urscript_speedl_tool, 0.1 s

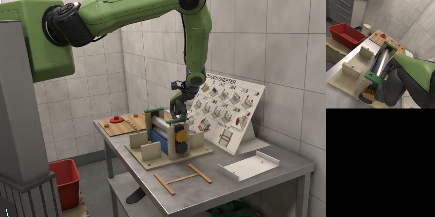R 32 373 1068, -5 100 -6, -41 3 91, 6, tips 17 32 107, 18 61 108, 7 45 63, -10 43 56. Base. Camera 533, -2 28 96, 100 6 0

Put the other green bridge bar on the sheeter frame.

speedl(in_tool([-0.004, 0.001, 0.022, 0.00, 0.00, 0.00]), a=5)
rq_move(255)
set_thumb([0.000, 0.000, 0.000])
set_index([0.000, 0.000, 0.000])
set_middle([0.000, 0.000, 0.000])
set_ring([0.000, 0.000, 0.000])
set_base([0.000, 0.000, 0.00])
